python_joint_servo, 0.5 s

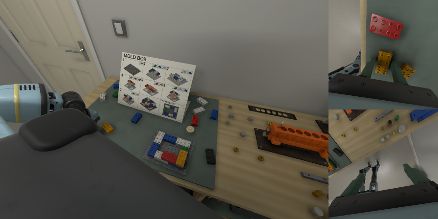R joints 129 68 -87 119 -71 106 -126, 368 -330 332, 0 0 -100, 0 -100 0, 110. L joints 86 104 -102 119 78 -61 -62, 243 527 29, -1 0 -100, 99 17 -1, 44. Torso joints 481. Base. Head 33 45. Camera 128 44 566, 59 38 -71, 54 -84 0
right.servo_j([2.244, 1.189, -1.518, 2.074, -1.231, 1.856, -2.203])
right.gripper.move(0.110)
left.servo_j([1.502, 1.808, -1.781, 2.081, 1.361, -1.060, -1.085])
left.gripper.move(0.044)
torso.move(0.481)
base.move(0.000, 0.000, 0.000)
head.move(0.576, 0.787)

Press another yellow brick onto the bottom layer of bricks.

right.servo_j([2.244, 1.190, -1.518, 2.075, -1.231, 1.856, -2.203])
left.servo_j([1.512, 1.835, -1.742, 2.105, 1.384, -1.105, -1.096])
left.gripper.move(0.000)
